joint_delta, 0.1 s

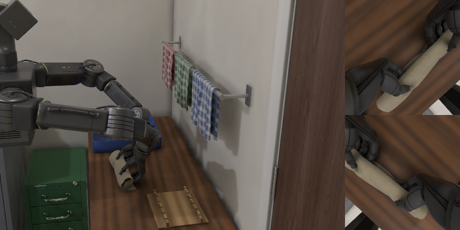R joints 86 19 -116 82 113 -61 57, 429 -15 35, -80 18 -57, 59 8 -80, 13, tips 13 25 105, 18 52 105, 3 51 104, -11 49 103, -23 50 92. L joints 87 30 -117 83 112 -67 40, 436 116 35, -82 -6 -57, -57 16 81, 15, tips 12 -25 105, 17 -53 106, 3 -52 106, -11 -51 102, -23 -48 92. Torso joints 703. Base. Camera 205 -1436 781, 26 91 -33, 96 -27 2

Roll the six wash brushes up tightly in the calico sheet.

R485495503484508493487487t501513496i500494498m500498500r500499499l500499500 L487494500486507493492485t502485495i500508498m500504498r500502499l500501500
